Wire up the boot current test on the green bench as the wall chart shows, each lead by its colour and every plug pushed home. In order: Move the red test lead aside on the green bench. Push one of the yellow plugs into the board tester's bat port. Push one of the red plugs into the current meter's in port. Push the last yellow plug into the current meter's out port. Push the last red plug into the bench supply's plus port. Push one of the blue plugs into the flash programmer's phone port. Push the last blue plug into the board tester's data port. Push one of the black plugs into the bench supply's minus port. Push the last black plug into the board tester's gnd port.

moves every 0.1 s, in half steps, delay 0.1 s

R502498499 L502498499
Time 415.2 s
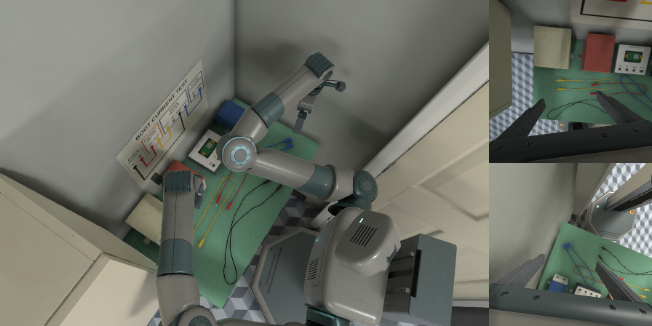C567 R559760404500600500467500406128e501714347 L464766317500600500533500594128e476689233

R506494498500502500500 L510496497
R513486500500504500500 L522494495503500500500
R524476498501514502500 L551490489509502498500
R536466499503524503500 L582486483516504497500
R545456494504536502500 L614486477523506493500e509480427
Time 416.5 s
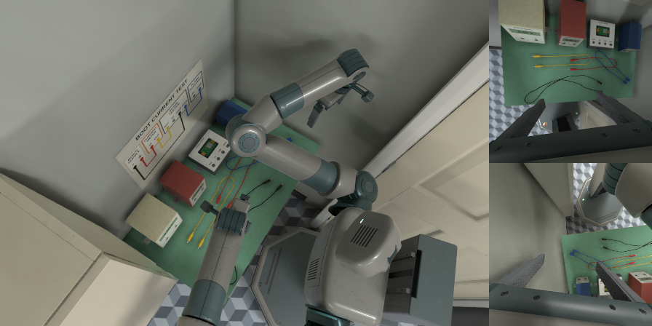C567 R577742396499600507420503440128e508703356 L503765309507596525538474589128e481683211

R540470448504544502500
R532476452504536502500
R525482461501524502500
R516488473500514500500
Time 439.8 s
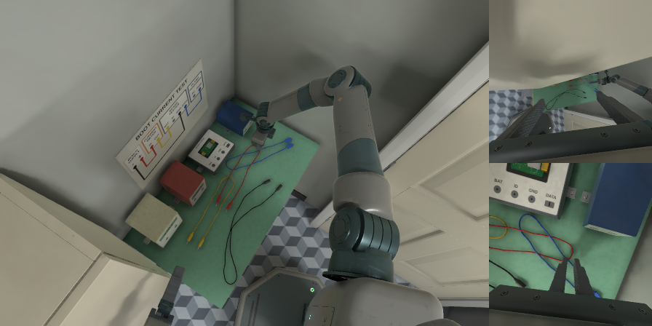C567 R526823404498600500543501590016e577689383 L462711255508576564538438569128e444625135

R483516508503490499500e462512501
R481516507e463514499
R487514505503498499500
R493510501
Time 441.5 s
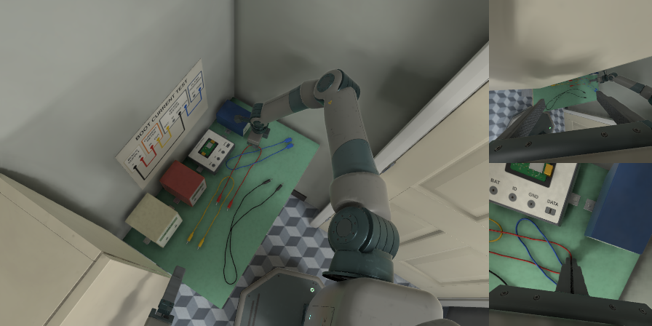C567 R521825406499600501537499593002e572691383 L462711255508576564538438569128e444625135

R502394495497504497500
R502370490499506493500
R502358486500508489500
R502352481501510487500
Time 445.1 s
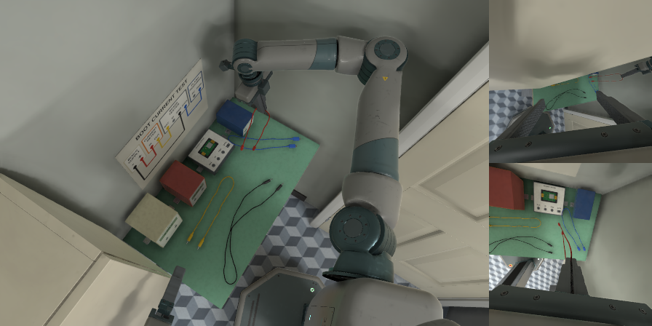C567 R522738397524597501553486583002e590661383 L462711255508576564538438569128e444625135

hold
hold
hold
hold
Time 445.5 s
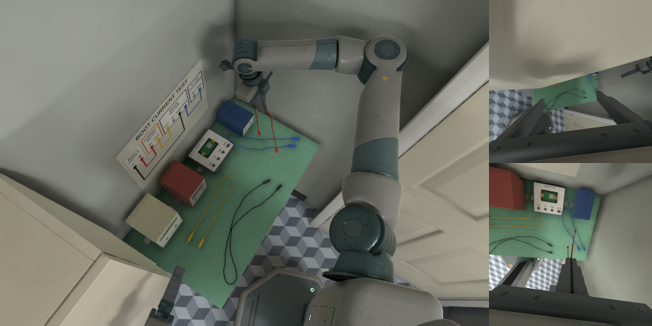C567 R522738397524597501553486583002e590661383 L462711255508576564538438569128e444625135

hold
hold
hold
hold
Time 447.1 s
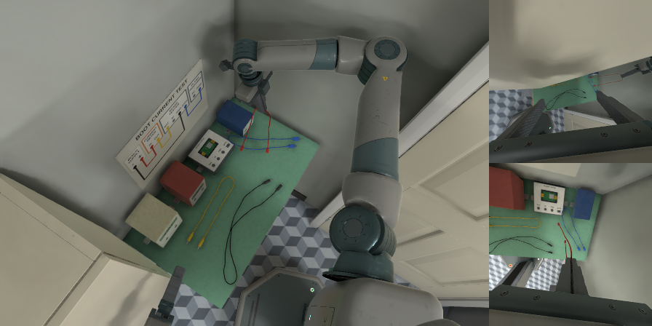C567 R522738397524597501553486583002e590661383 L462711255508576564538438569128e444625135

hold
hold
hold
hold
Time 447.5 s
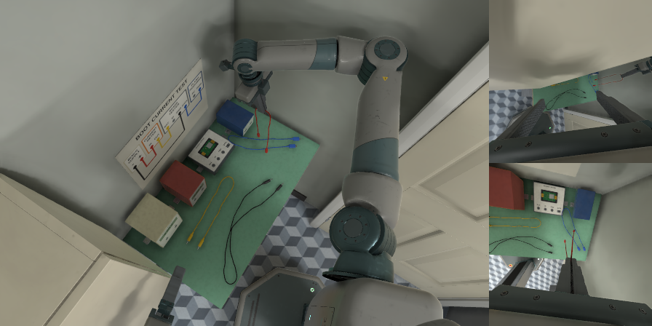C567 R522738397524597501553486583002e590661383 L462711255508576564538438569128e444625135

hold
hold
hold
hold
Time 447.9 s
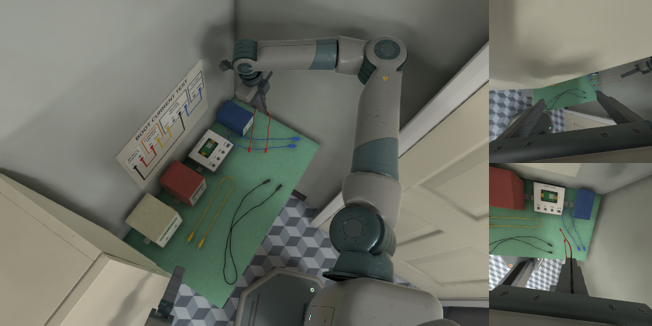C567 R522738397524597501553486583002e590661383 L462711255508576564538438569128e444625135

hold
hold
hold
hold
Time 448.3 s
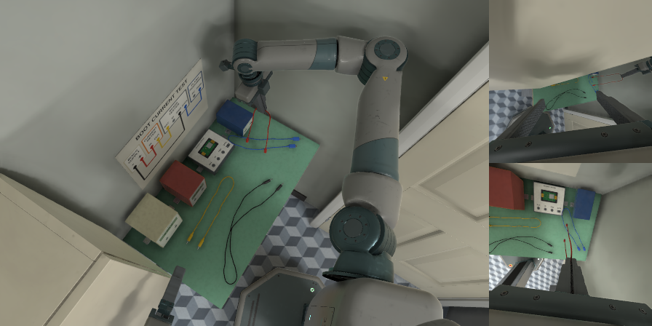C567 R522738397524597501553486583002e590661383 L462711255508576564538438569128e444625135

hold
hold
hold
hold
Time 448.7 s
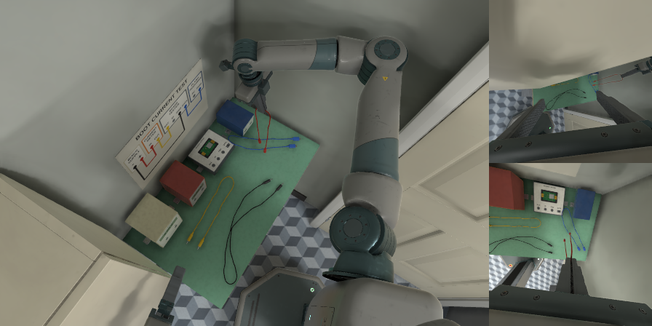C567 R522738397524597501553486583002e590661383 L462711255508576564538438569128e444625135

hold
hold
hold
hold
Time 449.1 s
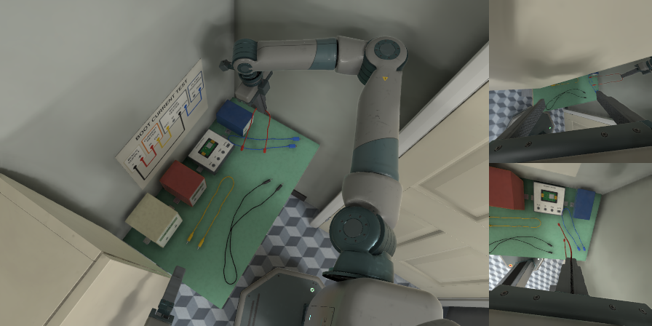C567 R522738397524597501553486583002e590661383 L462711255508576564538438569128e444625135

hold
hold
hold
hold
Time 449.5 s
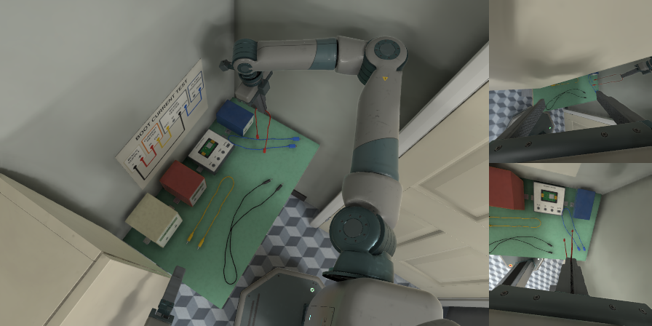C567 R522738397524597501553486583002e590661383 L462711255508576564538438569128e444625135

hold
hold
hold
hold
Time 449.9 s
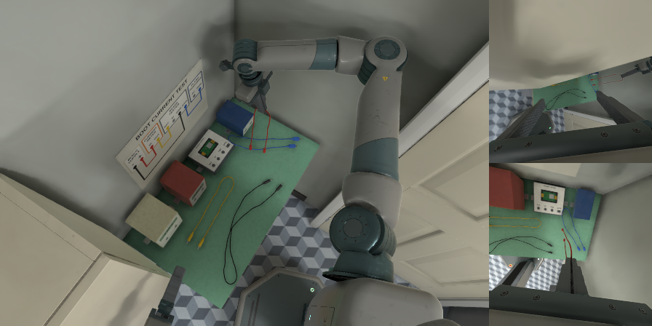C567 R522738397524597501553486583002e590661383 L462711255508576564538438569128e444625135

hold
hold
hold
hold
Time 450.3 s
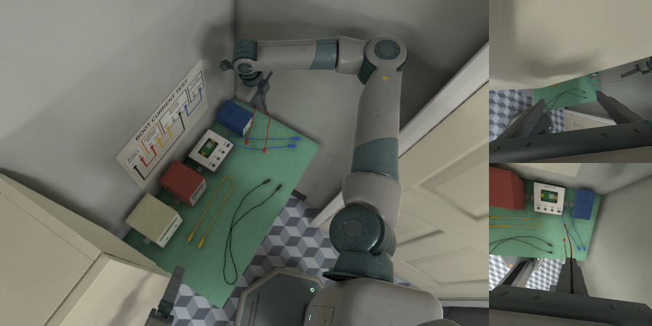C567 R522738397524597501553486583002e590661383 L462711255508576564538438569128e444625135

hold
hold
hold
hold
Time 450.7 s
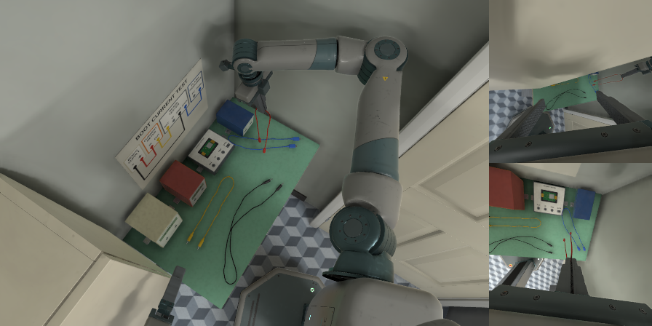C567 R522738397524597501553486583002e590661383 L462711255508576564538438569128e444625135

hold
hold
hold
hold
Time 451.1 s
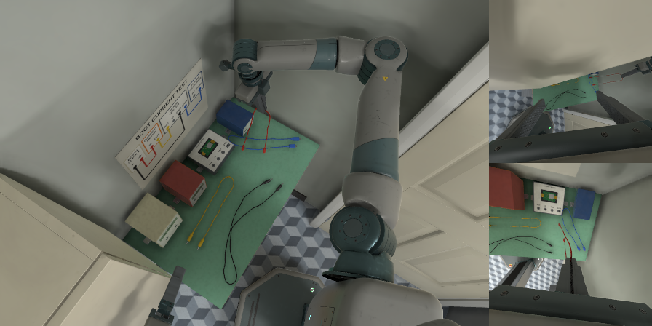C567 R522738397524597501553486583002e590661383 L462711255508576564538438569128e444625135

hold
hold
hold
hold
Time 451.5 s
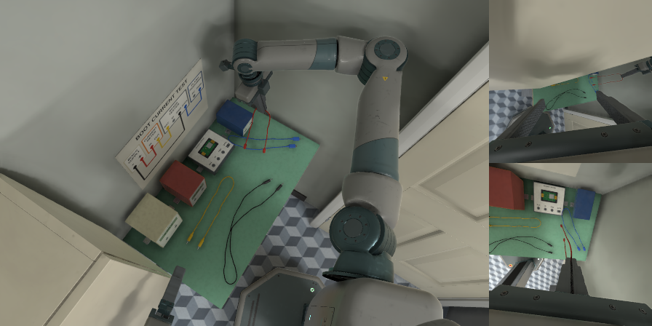C567 R522738397524597501553486583002e590661383 L462711255508576564538438569128e444625135

hold
hold
hold
hold
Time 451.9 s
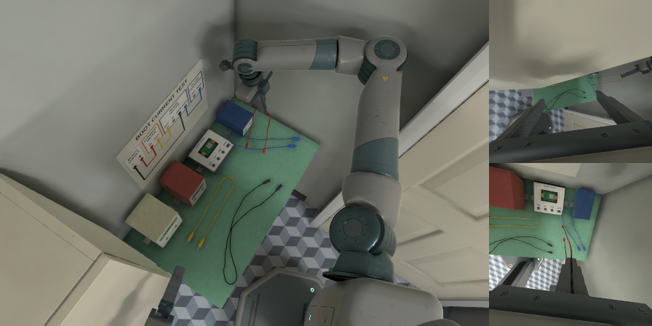C567 R522738397524597501553486583002e590661383 L462711255508576564538438569128e444625135

hold
hold
hold
hold
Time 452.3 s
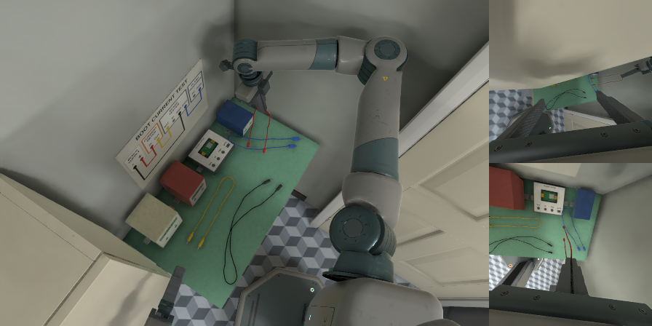C567 R522738397524597501553486583002e590661383 L462711255508576564538438569128e444625135

hold
hold
hold
hold
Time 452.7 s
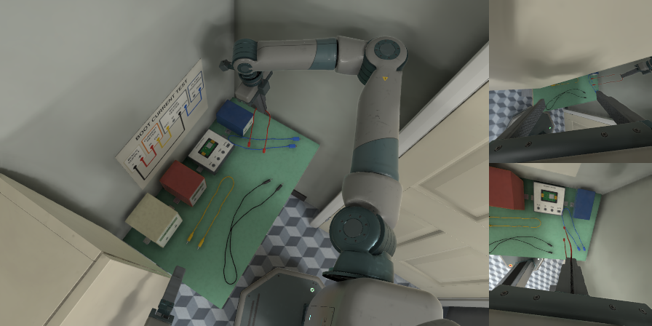C567 R522738397524597501553486583002e590661383 L462711255508576564538438569128e444625135

hold
hold
hold
hold
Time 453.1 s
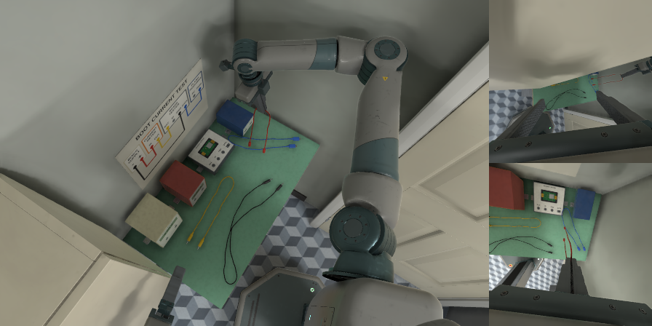C567 R522738397524597501553486583002e590661383 L462711255508576564538438569128e444625135

hold
hold
hold
hold
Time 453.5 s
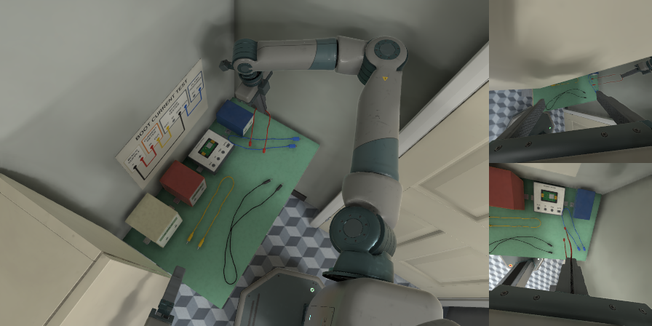C567 R522738397524597501553486583002e590661383 L462711255508576564538438569128e444625135

hold
R499498493
R496498485
R485498469
R475498449499500502500
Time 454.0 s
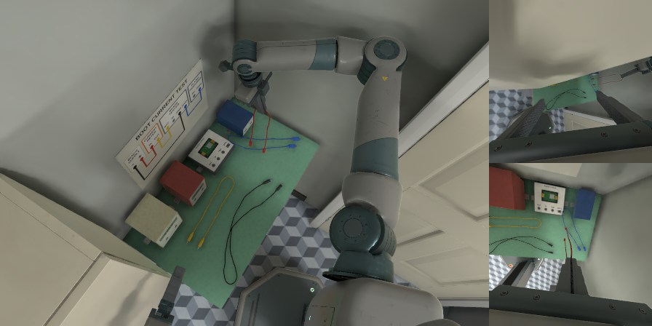C567 R521738395524597501553486583002e589662383 L462711255508576564538438569128e444625135

R458498419496502505500
R444500391492502507500
R436500374489502510500
R432500364488500512500
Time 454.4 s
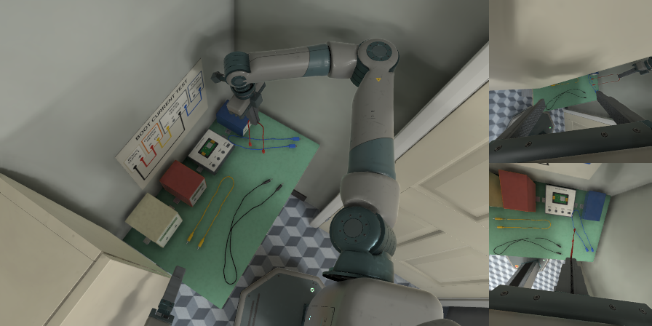C567 R514738383521598499554489583002e586664384 L462711255508576564538438569128e444625135

R433500362486502511500
R434500360486502511500
R435502358486502511500e430536508
R436502359487502514500e427536502
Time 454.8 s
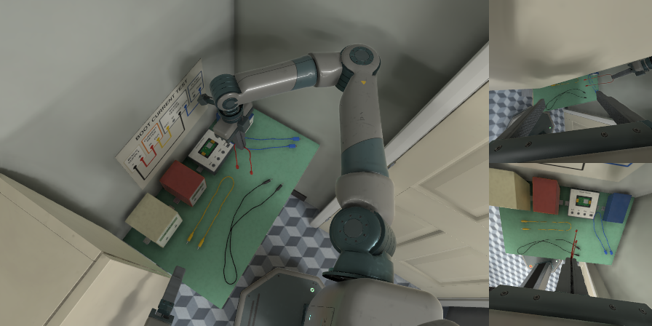C567 R503739361515599492555499583002e577670385 L462711255508576564538438569128e444625135

R437502357487502514500e423538500
R439500358487502514500e414542496
R440502356486502511500
R442502357486500511500
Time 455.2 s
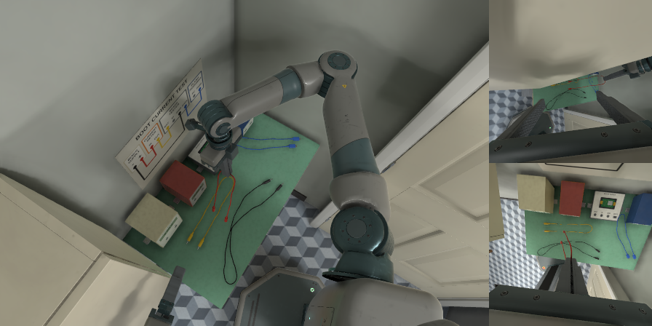C567 R491740335507599484556509582002e561678386 L462711255508576564538438569128e444625135

R443502355486500511500
R444502356487502514500
R446502357487502514500
R447504355487502514500
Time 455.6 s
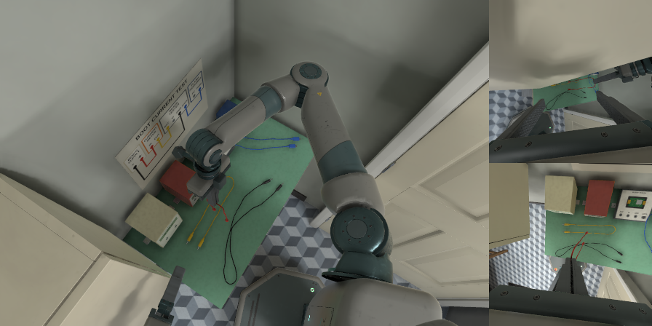C567 R482740315501598478556518581002e548685384 L462711255508576564538438569128e444625135

R450506354488502512500
R452508353488502512500
R455512352488502512500
R461518359488500512500
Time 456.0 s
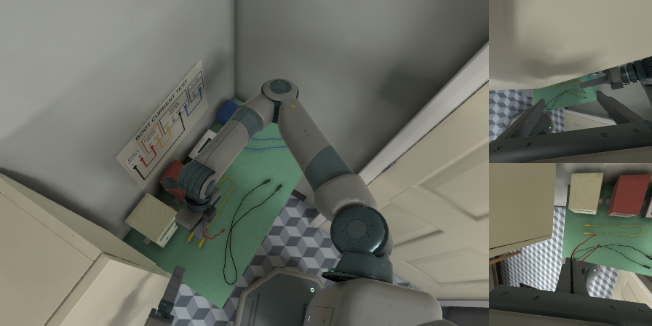C567 R473742291494596472555527579002e530694377 L462711255508576564538438569128e444625135

R478528389491500511500
R494536425
R505534465496500505500
R510526492
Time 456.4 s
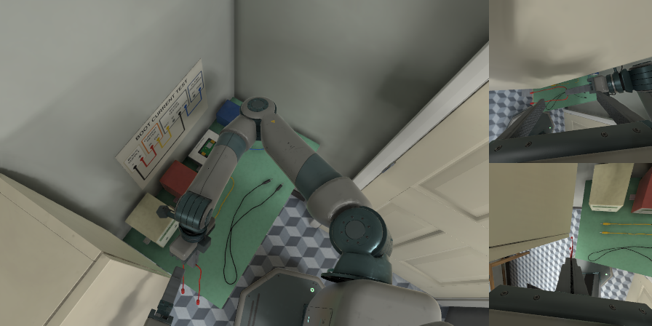C567 R469748273489594467554533578002e517704368 L461711255508576564538438569128e444625135

R508518506
R510516511
R514526522503502499500
R519540535
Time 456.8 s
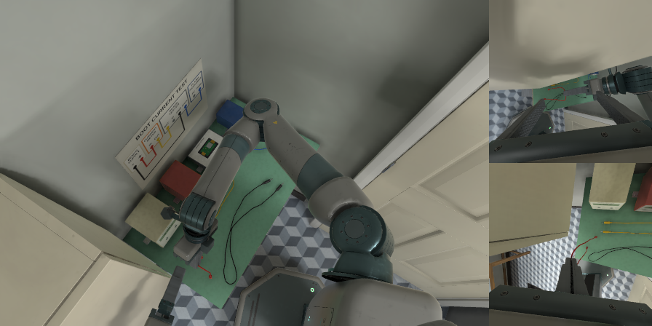C567 R471751275489593466553534577002e519705368 L462711255508576564538438569128e444625135

R529564557507502499500
R540584575511502496500
R547598589515502496500
R552602594515502496500
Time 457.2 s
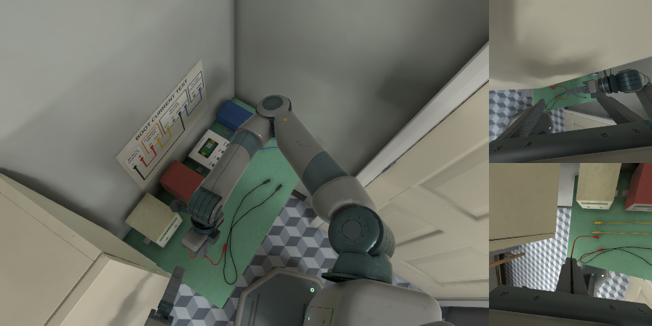C567 R476764286490595471555529578002e533706374 L462711255508576564538438569128e444625135

R551604596517502497500
R551606596518504495500
R549604595518504495500
R549604595516504494500
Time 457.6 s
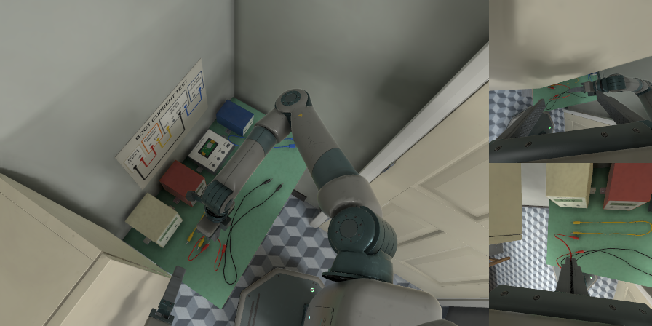C567 R484781302492598480557521580002e547706377 L462711255508576564538438569128e444625135

R549604595515502496500
R551604596515502496500
R551604596517502497500
R551604596518504495500
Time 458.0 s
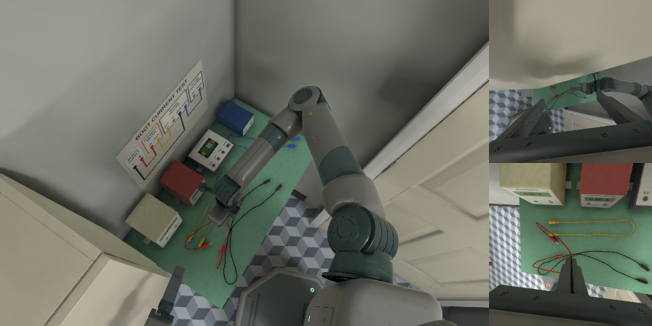C567 R491797316495599487558514580002e554705379 L462711255508576564538438569128e444625135

R549604595518504495500
R548602592515502496500
R544596586515502496500
R540584575512502497500
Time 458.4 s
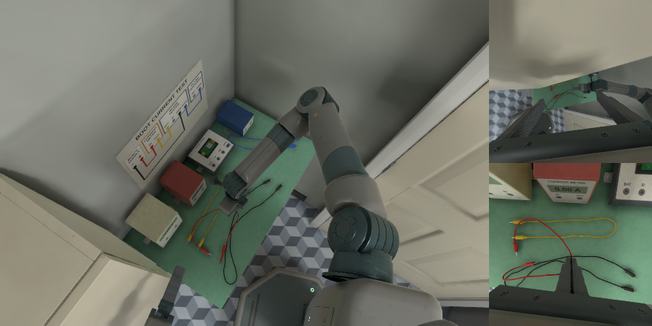C567 R499814332498600496560505580002e560706379 L462711255508576564538438569128e444625135

R532564556
R522544539
R512524521
R508514512502500501500
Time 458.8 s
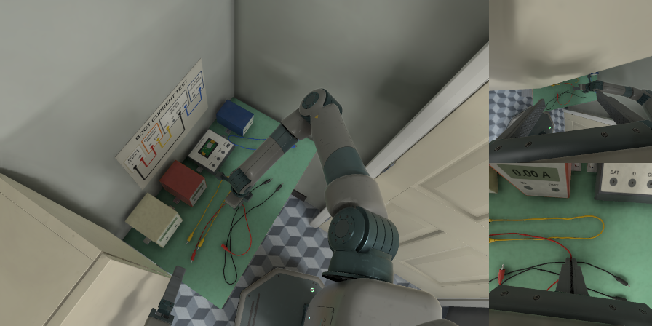C567 R504826342499600500561501579002e563708378 L462711255508576564538438569128e444625135

hold
R502500501502500501518
R501498498
hold
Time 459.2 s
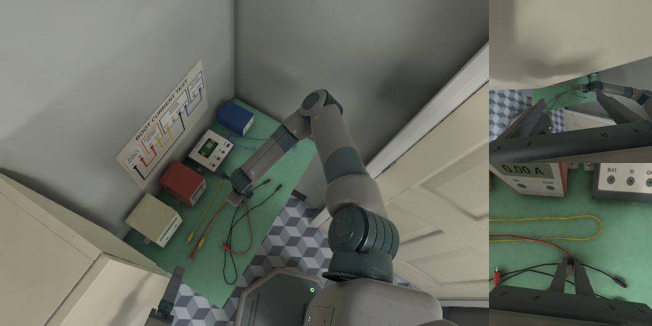C567 R504827343499600501561500579020e563708378 L462711255508576564538438569128e444625135

hold
hold
hold
R501492498
R501482498
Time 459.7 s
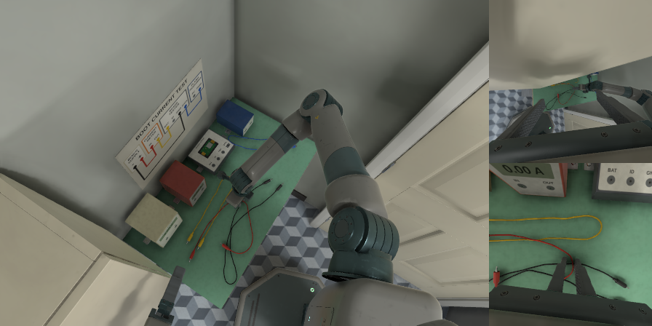C567 R504827343499600501561500579020e563708378 L462711255508576564538438569128e444625135

R499460497498502499500
R496438494496508498500
R488428488490520498500
R479432479485532495500
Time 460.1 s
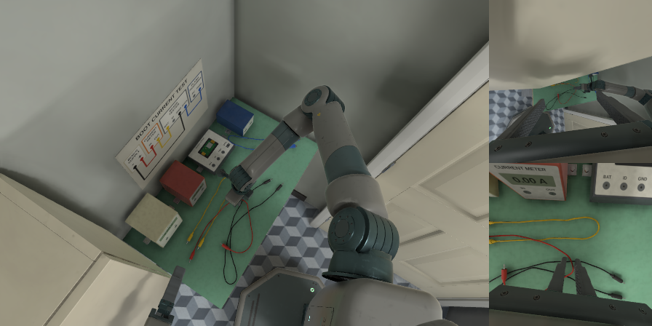C567 R504819342499600499564501577020e564704380 L462711255508576564538438569128e444625135

R467444472480540495500
R458456468478544495500
R450466464478546495500e475502497
R445474462477546496500e469508495
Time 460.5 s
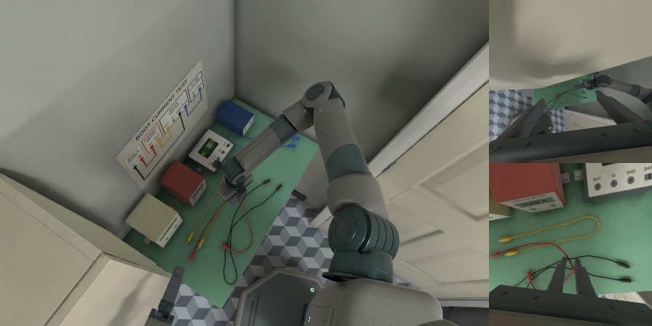C567 R498811338500599489578507562020e564702381 L462711255508576564538438569128e444625135

R444482459477546496500
R442488458477546496500
R442492458476546494500
R441496460478546495500
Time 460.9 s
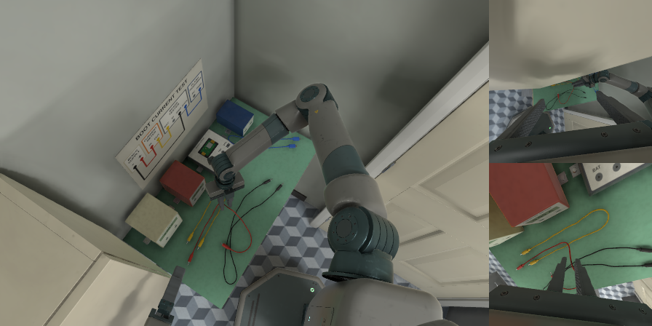C567 R489809332498597476592511538020e559704380 L462711255508576564538438569128e444625135

R440498458477546496500
R440502458477546496500
R440504458477546496500
R442506458477546496500
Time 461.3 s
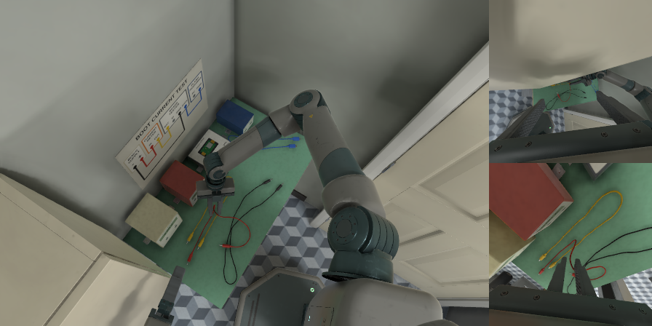C567 R479809325493593465599511511020e555708378 L462711255508576564538438569128e444625135

R442508458478546495500
R443512461478546495500
R444516459477546496500
R446518460477546496500
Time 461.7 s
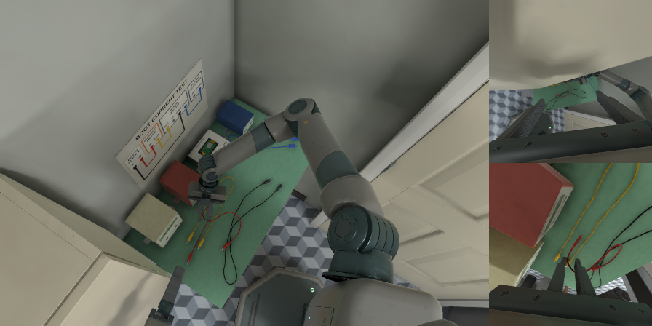C567 R468811318485588455598507480020e551716374 L462711255508576564538438569128e444625135

R450524460479544497500
R456526462480540495500
R467526467486530498500
R478524475492518499500
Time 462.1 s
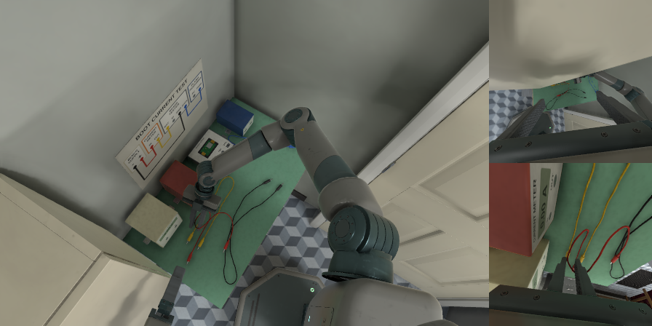C567 R460816312476583449591501458020e549722370 L462711255508576564538438569128e444625135

R490516484
hold
hold
hold
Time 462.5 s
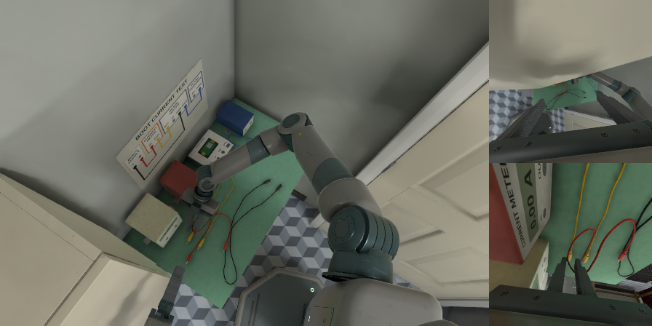C567 R458818311474582449589500454020e548724368 L462711255508576564538438569128e444625135

hold
hold
hold
R501498498500500500490
